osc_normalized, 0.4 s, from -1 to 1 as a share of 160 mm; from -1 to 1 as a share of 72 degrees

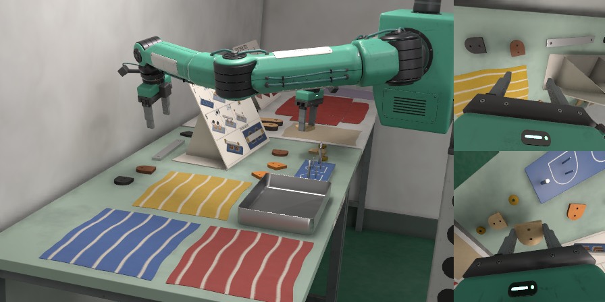R 410 -206 115, 1 0 -100, 22 98 1, 55. L 743 210 173, 0 -31 -95, -8 -95 31, 77. Base. Camera -162 1934 614, 36 -90 -26, -92 -38 6

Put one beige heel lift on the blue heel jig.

[-0.185, 0.528, -0.001, -0.001, 0.006, 0.100, 0.28, 0.000, 0.002, 0.000, 0.000, 0.000, 0.000, -0.40, 0.000, 0.000, 0.000]
